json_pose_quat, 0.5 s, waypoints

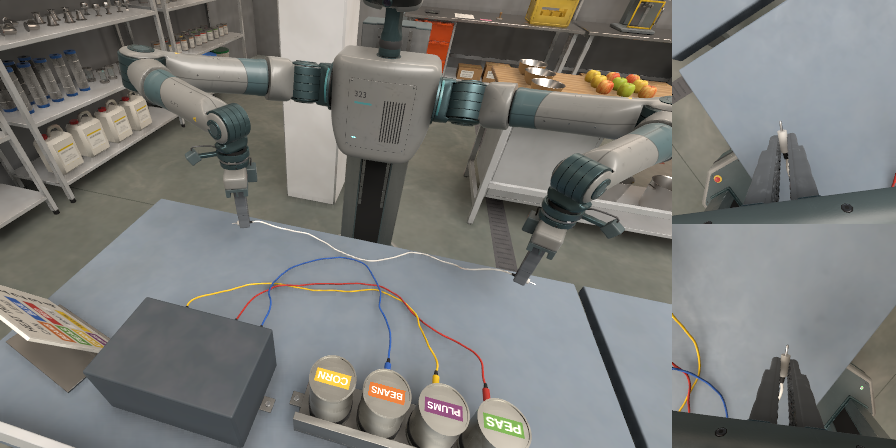R 491 -270 86, 0 1 -100, -91 -42 0, 10. L 494 402 90, -1 1 -100, 92 -38 -1, 10. Base. Camera 1096 88 649, -75 -15 -64, -23 97 5
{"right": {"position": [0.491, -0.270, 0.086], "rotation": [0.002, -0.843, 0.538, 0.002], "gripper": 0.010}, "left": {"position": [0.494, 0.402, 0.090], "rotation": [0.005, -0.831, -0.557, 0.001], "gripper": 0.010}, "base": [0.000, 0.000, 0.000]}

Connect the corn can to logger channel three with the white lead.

{"right": {"position": [0.604, -0.246, 0.102], "rotation": [0.003, -0.955, 0.298, 0.000], "gripper": 0.000}, "left": {"position": [0.601, 0.224, 0.103], "rotation": [0.001, -0.954, -0.299, 0.000], "gripper": 0.000}}
